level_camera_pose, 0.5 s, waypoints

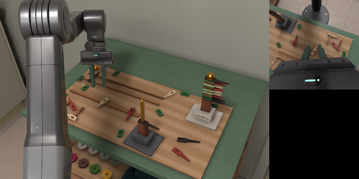R -162 711 846, -2 88 -47, -100 1 6, 28. Base. Camera 1655, -3 66 75, 100 4 0
R459678461498588453400501506028 B500500500

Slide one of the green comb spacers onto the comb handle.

R440694488472588462420500560028
